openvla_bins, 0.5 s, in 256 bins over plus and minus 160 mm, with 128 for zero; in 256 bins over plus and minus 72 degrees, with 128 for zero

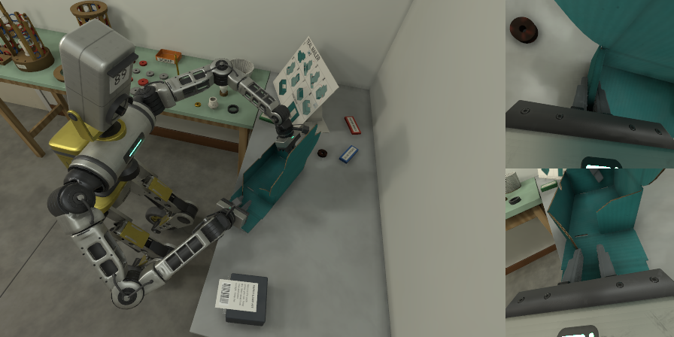R -31 123 1020, 45 -32 83, 84 46 -28, 25. L 177 -44 1150, 35 77 53, -58 62 -53, 9. Base. Camera 907, 7 -61 -79

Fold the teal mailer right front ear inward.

174 90 161 128 128 128 60 128 128 128 128 128 128 12 128 128 128
